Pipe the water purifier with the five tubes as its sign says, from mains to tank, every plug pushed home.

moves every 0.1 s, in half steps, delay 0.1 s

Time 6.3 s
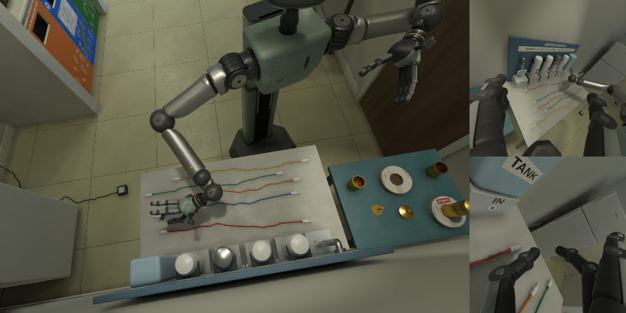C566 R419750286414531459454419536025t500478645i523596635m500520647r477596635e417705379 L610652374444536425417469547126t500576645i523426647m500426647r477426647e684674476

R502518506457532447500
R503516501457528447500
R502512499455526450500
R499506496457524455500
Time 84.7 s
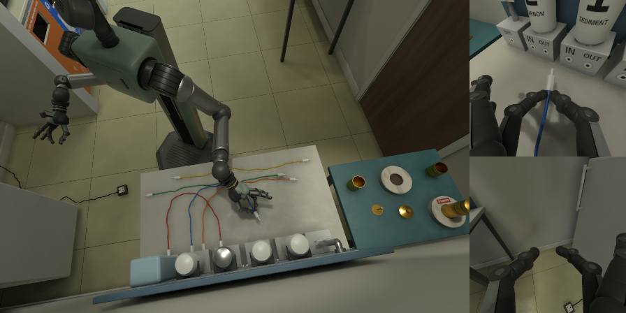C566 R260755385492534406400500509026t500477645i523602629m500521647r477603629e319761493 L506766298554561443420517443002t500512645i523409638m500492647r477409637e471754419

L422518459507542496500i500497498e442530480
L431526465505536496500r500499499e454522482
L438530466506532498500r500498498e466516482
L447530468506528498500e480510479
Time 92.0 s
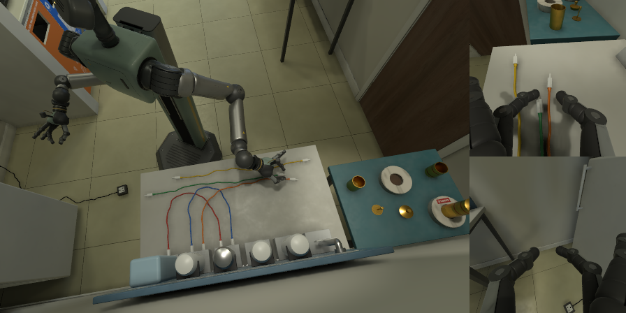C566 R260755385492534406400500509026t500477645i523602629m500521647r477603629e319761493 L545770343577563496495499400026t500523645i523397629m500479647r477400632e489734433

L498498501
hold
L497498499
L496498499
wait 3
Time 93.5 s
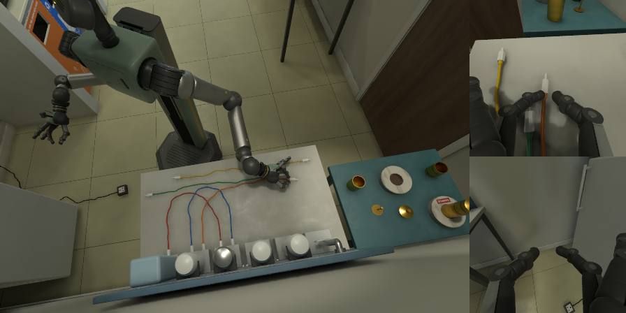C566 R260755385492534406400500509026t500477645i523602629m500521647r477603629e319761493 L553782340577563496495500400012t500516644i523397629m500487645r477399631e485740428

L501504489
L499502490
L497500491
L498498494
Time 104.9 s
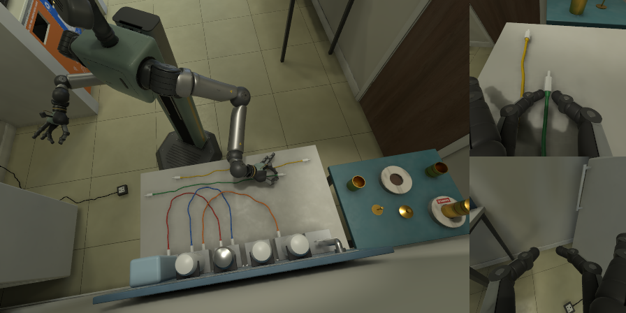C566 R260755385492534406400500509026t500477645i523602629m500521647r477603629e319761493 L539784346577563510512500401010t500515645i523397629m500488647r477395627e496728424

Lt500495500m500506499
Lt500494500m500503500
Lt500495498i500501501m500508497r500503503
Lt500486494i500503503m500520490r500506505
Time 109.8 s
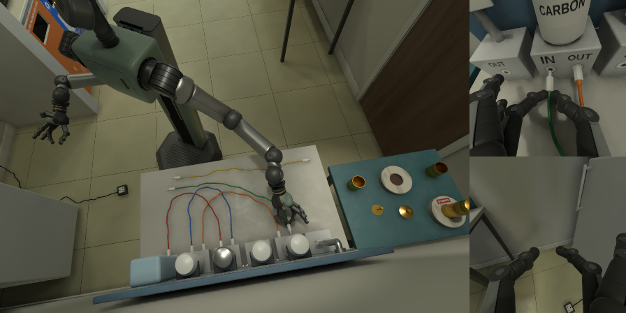C566 R260755385492534406400500509026t500477645i523602629m500521647r477603629e319761493 L548775288528563428404524483003t500513645i523423645m500493647r477423646e485742402

L501496478
L501498478
L503498472t500487494i500499500m500519490r500499499
L502502470t500485493m500522488
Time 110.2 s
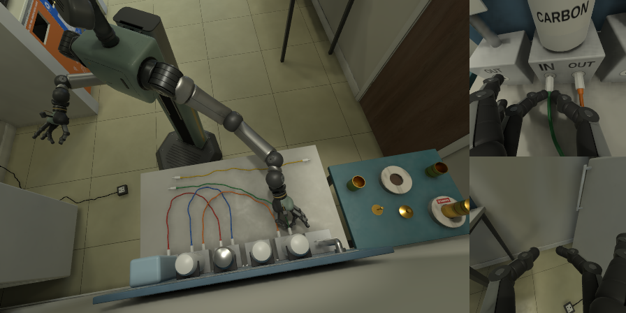C566 R260755385492534406400500509026t500477645i523602629m500521647r477603629e319761493 L549776284529564429404524483003t500513645i523423645m500493647r477423646e486741398

L502498463t500486494i500499499m500520490e509486476
L504498463i500498499r500497499
L505498465t500491497i500494497m500514494r500494497
L506498468t500494498i500491495m500510497r500491495
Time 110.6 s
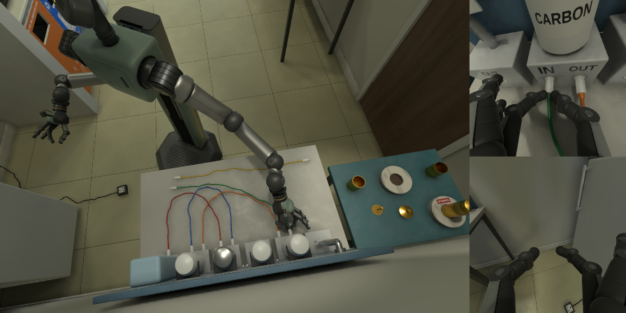C566 R260755386492534406400500509026t500477645i523602629m500521647r477603629e319761493 L549776282529565430404524483002t500513644i523421645m500493646r477421644e488739396

L504498480496502499500i500490494r500490494
L501498491i500491494r500491495
L499498503i500493496r500493496
L498498511
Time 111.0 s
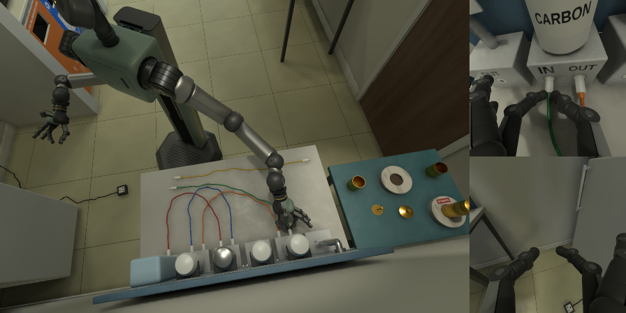C566 R260755385492534406400500509026t500477645i523602629m500521647r477603629e319761493 L549776282528564429404524484003t500513645i523410638m500493646r477410638e487739397

L497498510i500497498m500510496r500497498
Lt500493498m500511495
Lt500492497m500512494
Li500501501m500514494r500501501
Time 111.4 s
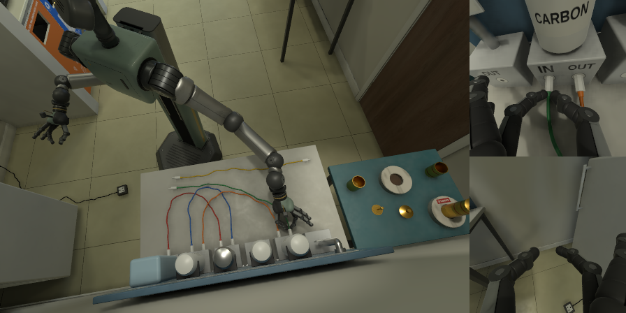C566 R260755385491534406400500509026t500477645i523602629m500521647r477603629e319761493 L549776283528564428404524484003t500513645i523406636m500492647r477406636e487740398

Lt500491497
L497498503t500496498i500499499m500508496r500499499
L497496503t500504499i500494495m500496498r500494495
L498494505t500509500i500491493m500488499r500491493
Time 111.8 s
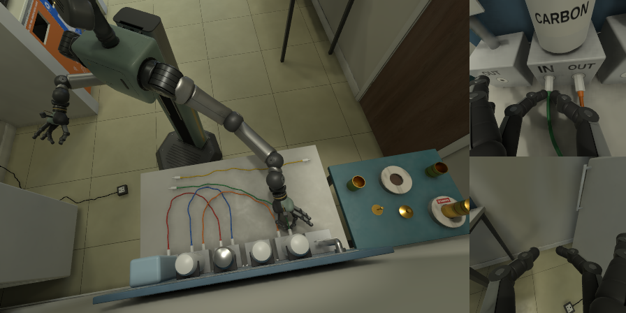C566 R260755385492534406400500509026t500477645i523602629m500521647r477603629e319761493 L549776283528564428404524484004t500513645i523406636m500492647r477407636e487740398

L498490507t500510500m500486500
L498484511m500489501r500495496
L498474518t500504500m500495500
L498458530500496500500i500499499m500499500r500499499
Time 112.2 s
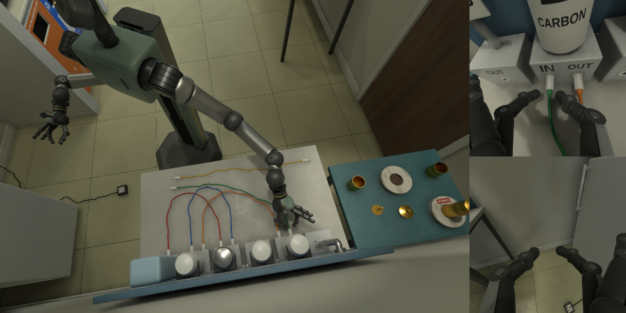C566 R260755385492534406400500509026t500477645i523602629m500521647r477603629e319761493 L548774285528564428404524484025t500522645i523398630m500479647r477398629e487740399

L497448546498488501500
L501452570494474502500e480522547
L507466588492458503500e464534557
L513478599491446503500e452540557
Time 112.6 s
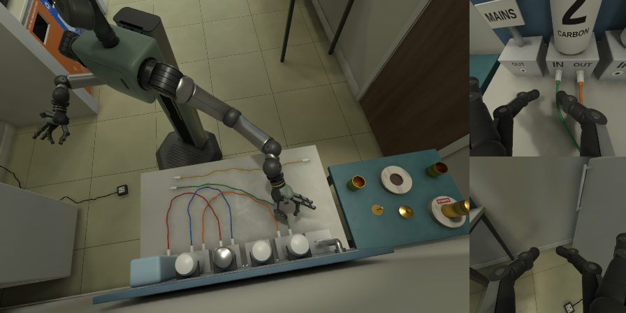C566 R260755385492534406400500509026t500477645i523602629m500521647r477603629e319761493 L549764297538562432407522470027t500523645i523397629m500479647r477397629e485743406

L515486600489440506500e449538554
L515494600489438506500e453528554
L515498600491440503500e467516558
L515502600491440503500e484498565
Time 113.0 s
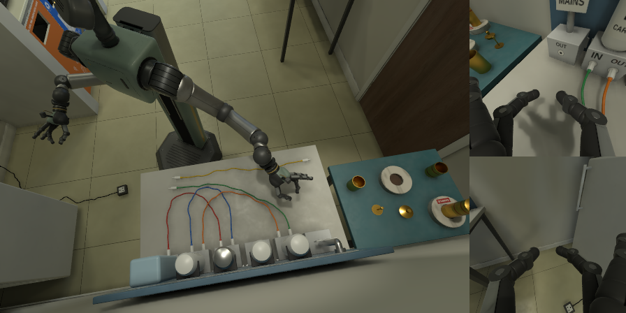C566 R260755385492534406400500509026t500477645i523602629m500521647r477603629e319761493 L554762319562560449429515432027t500523645i523397629m500479647r477397629e475751418

L515506599489438506500e506480566
L516512596489438506500
L519518597491440505500
L518520595493442504500
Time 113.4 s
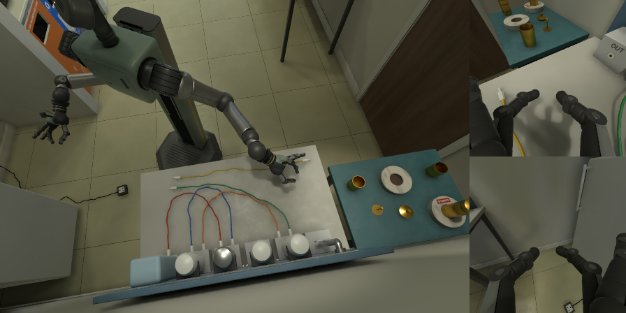C566 R260755385492534406400500509026t500477645i523602629m500521647r477603629e319761493 L558764341576560477466507406027t500523645i523397629m500479647r477397629e475748432

L517522592493442504500
L517518581492448503500
L514514565494458502500
L509510545497470503500
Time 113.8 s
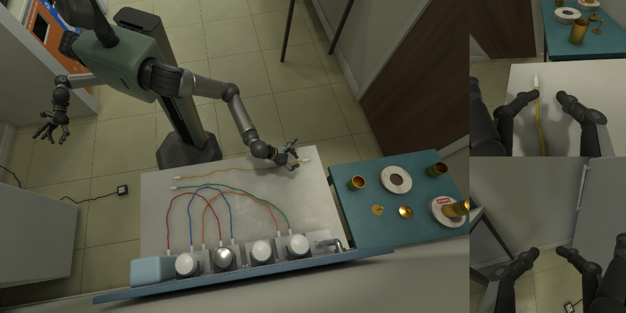C566 R260755385492534406400500509026t500477645i523602629m500521647r477603629e319761493 L563768360578562505506501400027t500523645i523397629m500479647r477397629e482739439

L506504530496480501500
L501502516498490501500
hold
hold
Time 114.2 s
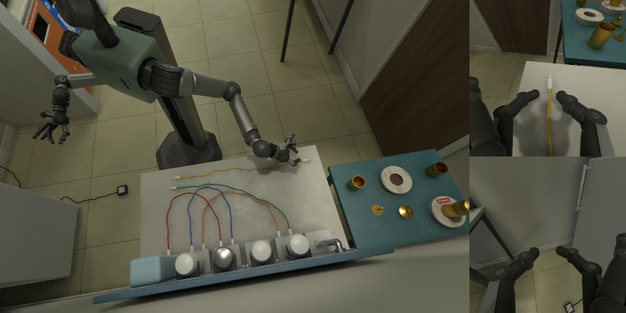C566 R260755385492534406400500509026t500477645i523602629m500521647r477603629e319761493 L564770366576563514518499402027t500523645i523397629m500479647r477397629e484737440

hold
L506510500500498500500
L515522501t500494498i500502502m500508497r500502502
L524536502500496500500t500499500i500500501m500501500r500500501
L527546504500496500500t500497499m500505499e495516474
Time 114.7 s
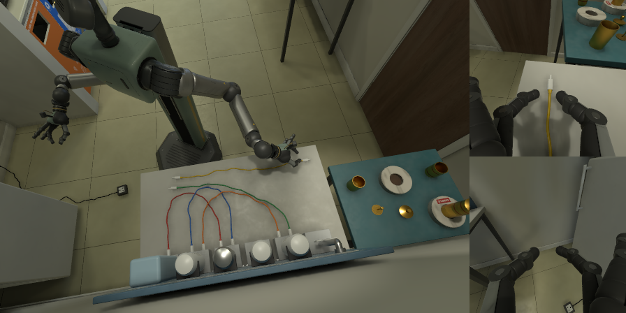C566 R260755385492534406400500509026t500477645i523602629m500521647r477603629e319761493 L566772366576563514519499402024t500522645i523397629m500480646r477397629e484738438

L522548503t500490497i500503502m500514495r500502502
L515544501500498500500t500500501i500500499m500500501r500500499
L507536502t500493498i500501500m500508497r500501501
L503526501t500502502i500496496m500495503r500498498
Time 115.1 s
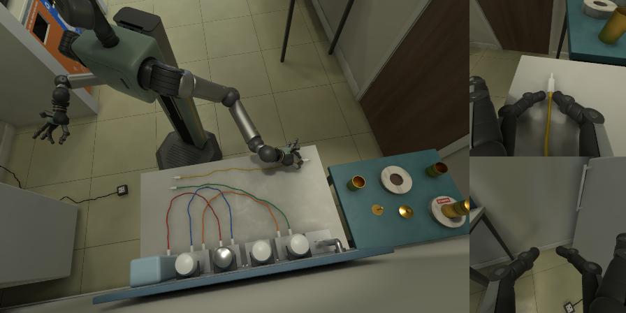C566 R260755385492534406400500509026t500477645i523602629m500521647r477603629e319761493 L571783367575564517522500402009t500516643i523402633m500490643r477399631e482741433

L499516503t500499501m500500502
Lt500499502m500499503
Lm500503501
Lt500497501m500504500
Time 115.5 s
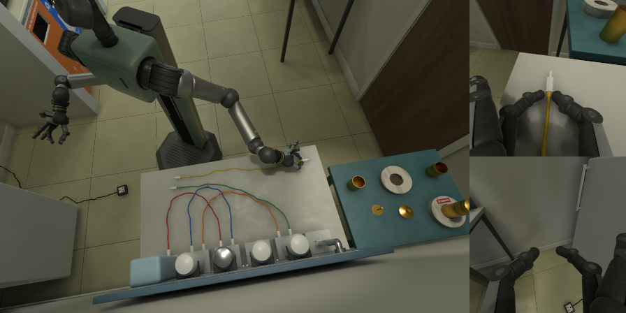C566 R260755385492534406400500509026t500477645i523602629m500521647r477603629e319761493 L571784366576563516522498402010t500515644i523402634m500488646r477400631e482742433

Lt500496501m500505500
Lm500505500
Lt500498499m500505498
Lt500489495i500498498m500518491r500501500
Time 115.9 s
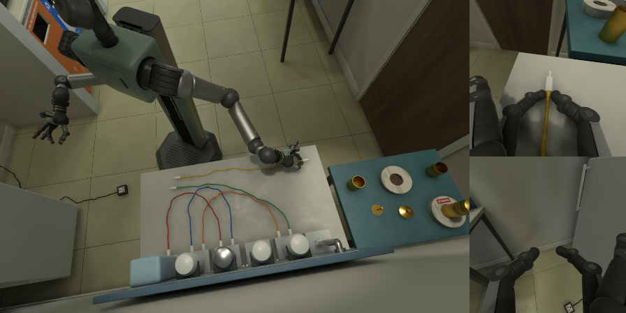C566 R260755385492534406400500509026t500477645i523602629m500521647r477603629e319761493 L571784366577562515521498402005t500513645i523402633m500490647r477400631e482742433

Lt500481491i500501501m500528484r500503503
Lt500478490i500504503m500530482r500506504
Lt500479490i500505503r500506505
Li500505503r500507505
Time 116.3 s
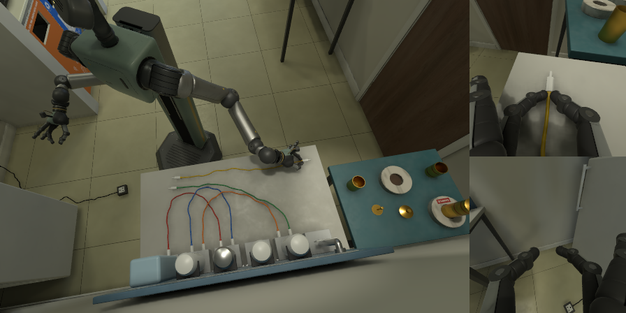C566 R260755385492534406400500509026t500477645i523602629m500521647r477603629e319761493 L571784366577562515521498402002t500513644i523406636m500493646r477405635e482742433

Li500507504r500507504
Li500507504r500507505
Li500507504r500507504
L501510508i500507504r500507504
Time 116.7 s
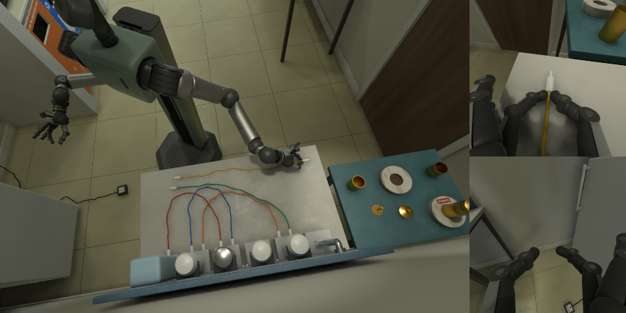C566 R260755385492534406400500509026t500477645i523602629m500521647r477603629e319761493 L571784366576563515521498402002t500513644i523414641m500493646r477407637e482742433

L501500508503500503500i500507503
L500488506504506501500r500507504
L501472504504516499500r500507504
L499456498503528497500t500485493i500502501m500523488r500507504
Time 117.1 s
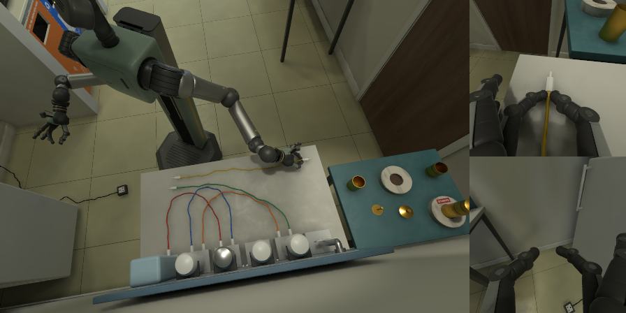C566 R260755385492534406400500509026t500477645i523602629m500521647r477603629e319761493 L571783367577563514518500402002t500512644i523422644m500493646r477414641e482742434

L497452492505538496500t500491497m500514494r500507504
L498460482509548495500r500506503e451528523
L500472475509554495500t500490496e451532511
L501476472509554495500t500489495m500516492e455532499
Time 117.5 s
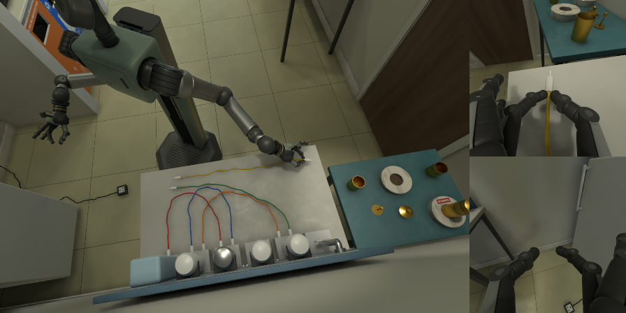C566 R260755385492534406400500509026t500477645i523602629m500521647r477603629e319761493 L571775363579561493487505401003t500513645i523423645m500492647r477422645e474746439

L503478472509556495500t500487494i500499500m500519490e470524491
L502478470509556495500t500485493m500522488e491508492
L500480470509556495500t500483492m500525486e512492498
L502480470507556496500t500481491m500528484e530478502
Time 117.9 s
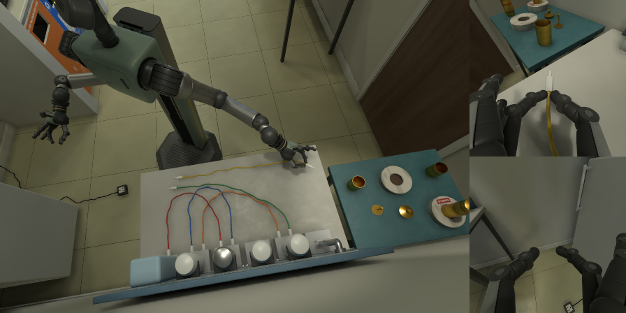C566 R260755385492534406400500509026t500477645i523602629m500521647r477603629e319761493 L572770356573559465448512415003t500512645i523422645m500492646r477423645e467750439

L502486470508556497500t500479489m500530481e544468506
L503488465509556497500e554458505
L502492463509556497500
L504494456509556495500t500480490
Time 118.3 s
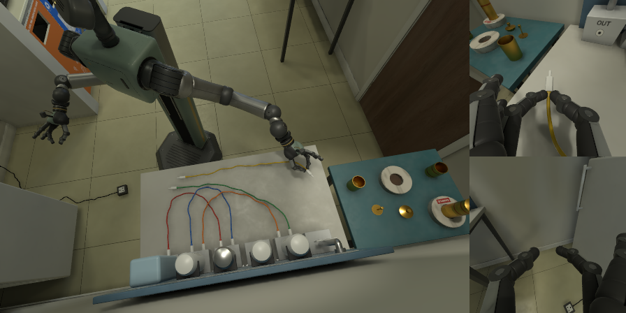C566 R260755385492534406400500509026t500477645i523602629m500521647r477603629e319761493 L572767348554560441419519445002t500512645i523422645m500492646r477423645e476744439

L505498446509552495500
L503498423508540497500t500482491i500501500m500527484
L505498403504526499500t500487494m500520490
L504498395502514499500t500491496i500501500m500514493r500501500
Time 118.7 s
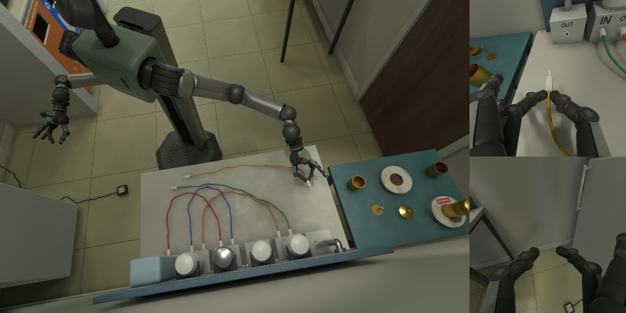C566 R260755385492534406400500509026t500477645i523602629m500521647r477603629e319761493 L572767333534562429406524476002t500512645i523423645m500492646r477423645e490733433

L503502398t500489495m500516492
L500512409t500487494m500519490r500499500
L499522418t500485493i500499500m500522488
L500530426t500483492m500525486
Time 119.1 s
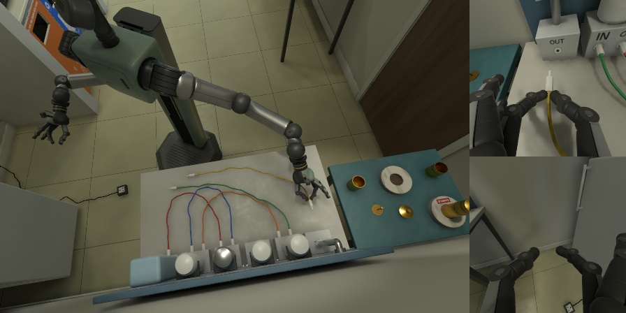C566 R260755385492534406400500509026t500477645i523602629m500521647r477603629e319761493 L573769312531562428405524480003t500513645i523423645m500492646r477423645e496730416

L501530434t500481491m500527484
L502520451t500479490m500530482
L501508466
L500502483t500482491m500527484
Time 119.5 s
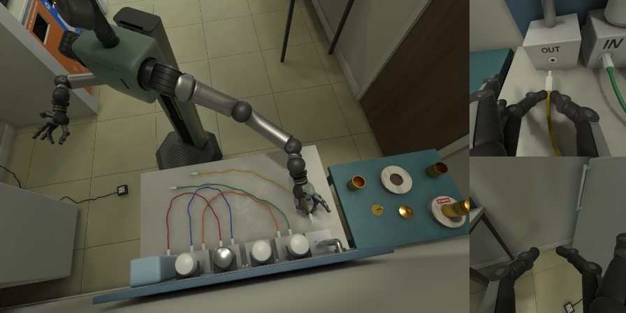C566 R260755384492534406400500509026t500477645i523602629m500521647r477603629e319761493 L573775299531562428405524480002t500512645i523422645m500492646r477422646e497729404

Lt500488495i500501500m500518491
Lt500491496m500515493
hold
hold
L499498492502504499500i500499500
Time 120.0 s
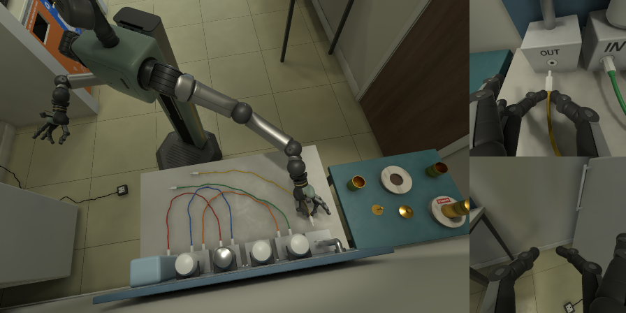C566 R260755385492534406400500509026t500477645i523602629m500521647r477603629e319761493 L573775297531562428405524480003t500513645i523423645m500492646r477422646e497728402

L502498480503506501500
L502498476503504501500
L504498480
L502496480
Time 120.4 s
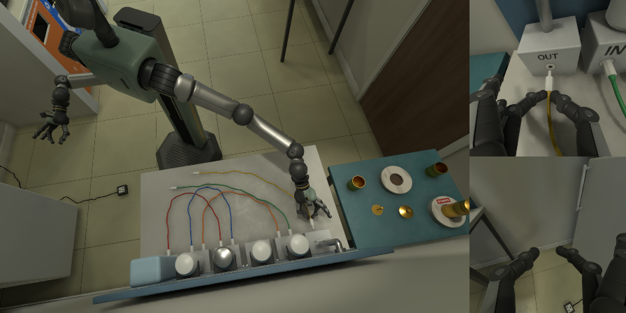C566 R260755385492534406400500509026t500477645i523602629m500521647r477603629e319761493 L573776294529564428404524483003t500513645i523422645m500492646r477422646e498725397

L502494480
L502498480
L501498478
L501498472t500488495m500518491r500500499
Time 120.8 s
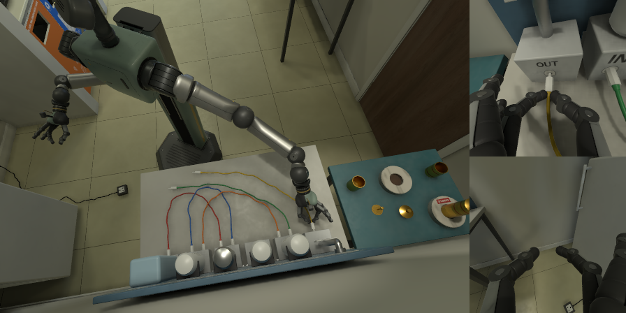C566 R260755385492534406400500509026t500477645i523602629m500521647r477603629e319761493 L574776290529564429404524483003t500513645i523422645m500492646r477422646e499723392

L502502468t500486494m500521489
L502496463t500488495i500499499m500518491r500499499
L505494458t500493497i500496498m500512495r500495498
L505496460t500495499i500491495m500508497r500491496
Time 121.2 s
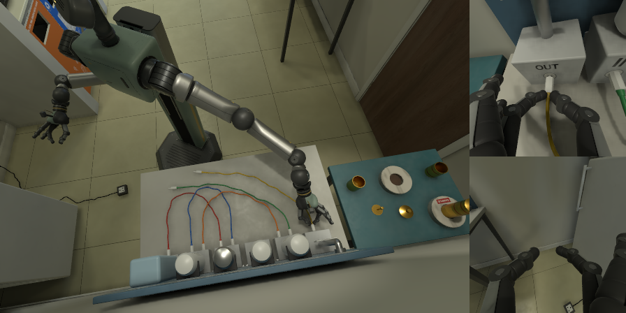C566 R260755385492534406400500509026t500477645i523602629m500521647r477603629e319761493 L574777288529565429404524483003t500512644i523422645m500492646r477422645e499720388

L504496469i500489494r500489494
L502498480497502499500i500489494r500490494
L500498494i500492495r500492495
L497498503i500495497
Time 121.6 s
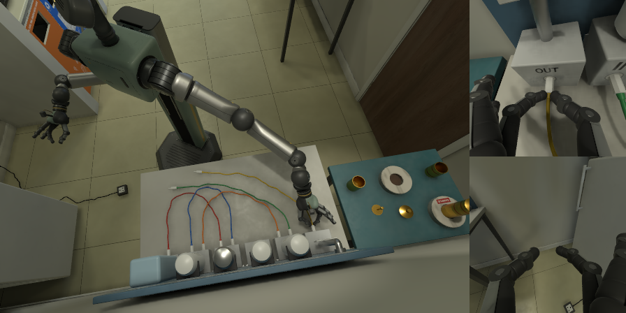C566 R260755385492534406400500509026t500477645i523602629m500521647r477603629e319761493 L575776287529565429404524483003t500513644i523411639m500492645r477412639e499719386

L495498510
L497498510i500498499m500509497r500498499
Li500499499
Lt500494498m500511496
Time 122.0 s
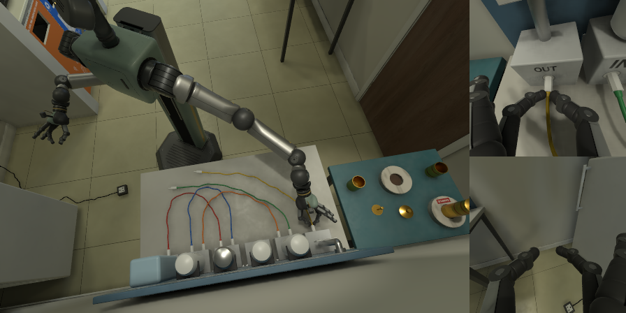C566 R260755385491534406400500509026t500477645i523602629m500521647r477603629e319761493 L574776287528564428404524484004t500512645i523406636m500491646r477406636e499722390

Lt500493497m500512495
L498498505i500501501m500512495r500500499
L498496505t500497498i500499499m500506497r500498498
L499496504t500505499i500495496m500496499r500494495
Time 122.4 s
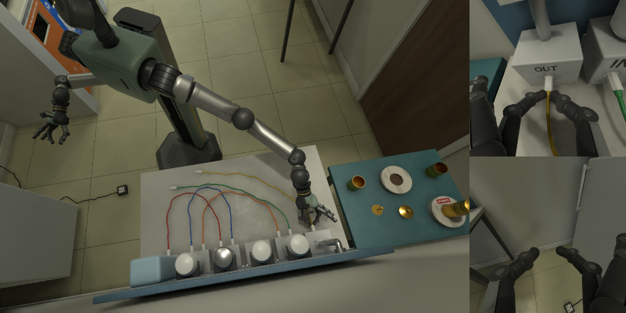C566 R260755385492534406400500509026t500477645i523602629m500521647r477603629e319761493 L574776288528564428404524484003t500512645i523406636m500491647r477406636e499722390

L499494504t500510500i500492493m500489500r500492494
L498490507t500510500m500487500r500494495
L496482514m500491501e505498520
L493474522e507500532
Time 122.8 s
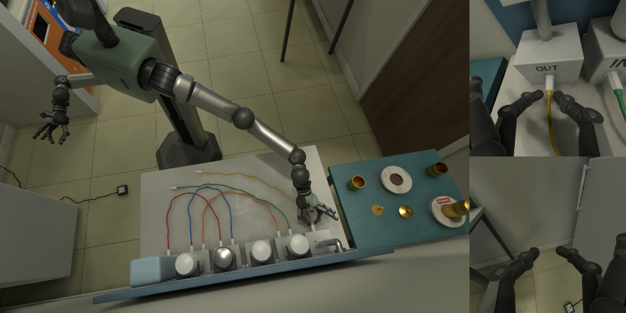C566 R260755385492534406400500509026t500477645i523602629m500521647r477603629e319761493 L574775288528564429404524483019t500519645i523399630m500483646r477398630e499722391

L486456532t500501500r500497497
L474444543498502501500
L450440547497508503500r500496496
L426450544497512503500
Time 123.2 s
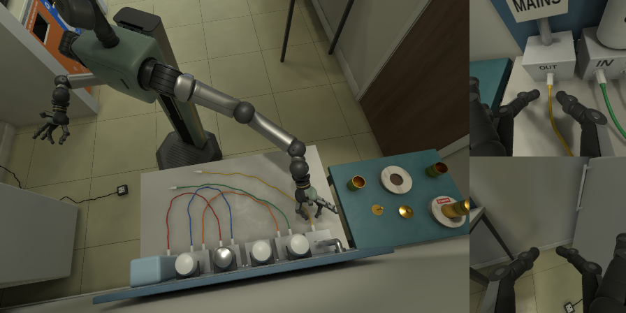C566 R260755385492534406400500509026t500477645i523602629m500521647r477603629e319761493 L571767295528564428404524484026t500523645i523398629m500479647r477400631e500723401

L402468534496516506500
L386486520494520506500
L381492511494522506500e469538540
L379496510494522508500e469534538
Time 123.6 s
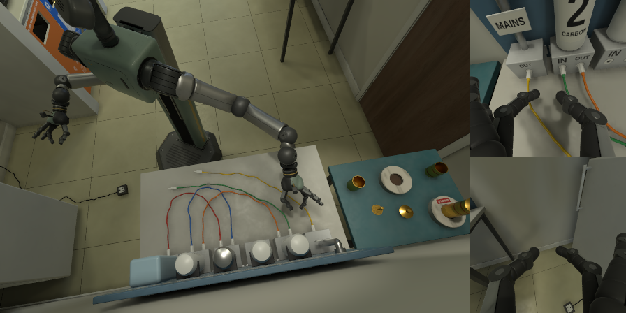C566 R260755385492534406400500509026t500477645i523602629m500521647r477603629e319761493 L552759302518562424402520494026t500523645i523398629m500479647r477400632e495732414

L377498511492522509500
L375498511492522509500
L375496511494524508500
L376496509494524508500
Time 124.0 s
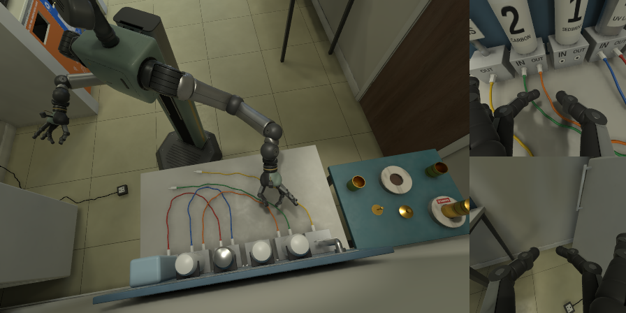C566 R260755385492534406400500509026t500477645i523602629m500521647r477603629e319761493 L526759305503559419401515508026t500523645i523398629m500479647r477400632e487740422

L376496509492522509500e474514536
L374496509492522509500e478506541
L377496512492522509500e474512530
L379496510492522509500
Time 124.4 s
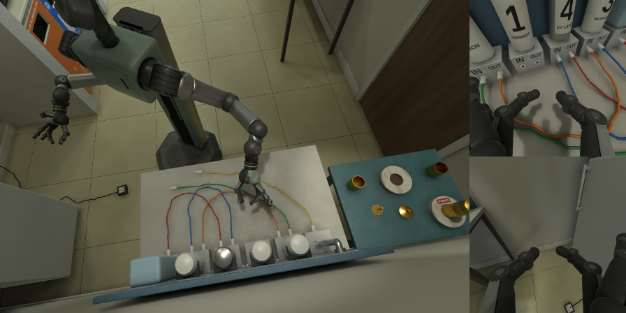C566 R260755385492534406400500509026t500477645i523602629m500521647r477603629e319761493 L499758308486555418403510523026t500523645i523398629m500479647r477400632e481744429

L377496511494522508500
L379496510494522508500
L381498511494522508500
L379496512492522509500
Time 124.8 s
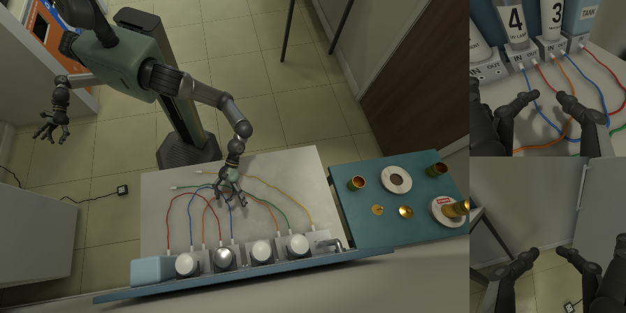C566 R260755385492534406400500509026t500477645i523602629m500521647r477603629e319761493 L473757311471550419407506537026t500523645i523398629m500479647r477400632e473748433

L379494512492522509500
L383496511494522508500
L381498511494522506500
L381496511494520506500
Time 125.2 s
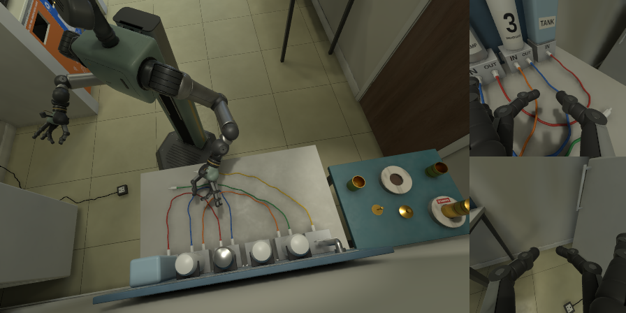C566 R260755385492534406400500509026t500477645i523602629m500521647r477603629e319761493 L446756314455544422414503551026t500523645i523398629m500479647r477400632e465753435

L381494511494520508500e455524492
L387496509494520508500
L397496508494518506500
L416496508496516506500
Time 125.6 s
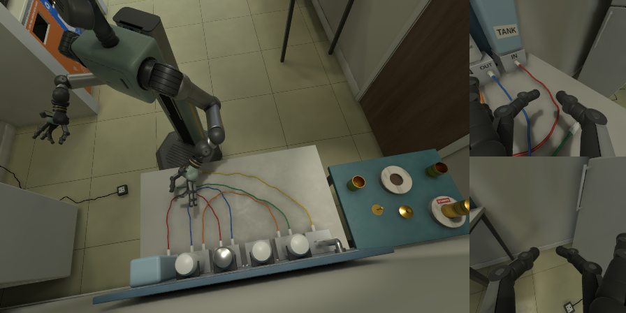C566 R260755385492534406400500509026t500477645i523602629m500521647r477603629e319761493 L420755316442538428423501563026t500523645i523398629m500479647r477400632e456758434

L441498507498512505500
L463498504497508503500
L482498502
hold
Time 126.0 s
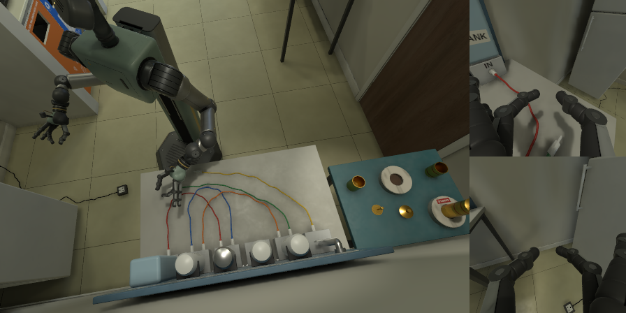C566 R260755385492534406400500509026t500477645i523602629m500521647r477603629e319761493 L406755318434534433429500570026t500523645i523398629m500479647r477400632e451760433

hold
L501500502
hold
B498504503
B496512508
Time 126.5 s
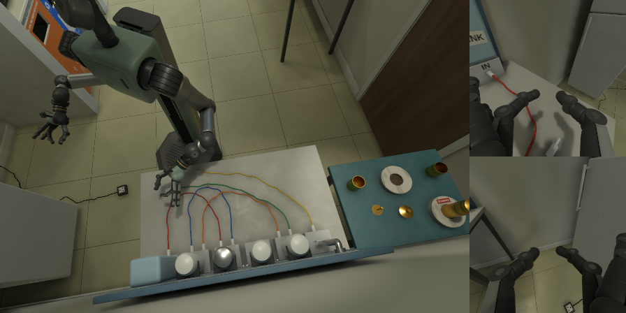C566 R260755385492534406400500509026t500477645i523602629m500521647r477603629e319761493 L405755318434534433429500570026t500523645i523398629m500479647r477400632e450760433

B492521514
B489530520
B486538526
B483545530
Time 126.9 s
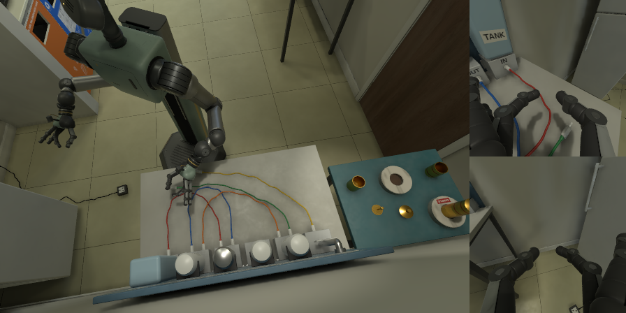C566 R274755378497534406400500504026t500477645i523602629m500521647r477603629e326761490 L422755319437534430425501567026t500523645i523398629m500479647r477400632e460760435

B481549534
B479554537
B477558540
B475562543
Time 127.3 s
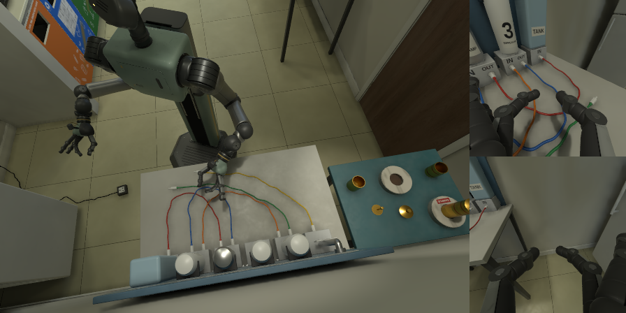C566 R306755366506534406400500493026t500477645i523602629m500521647r477603629e345761483 L460755323445534424419500558026t500523645i523398629m500479647r477400632e483760442

B474563544
B474563544
B475563544
B475563544
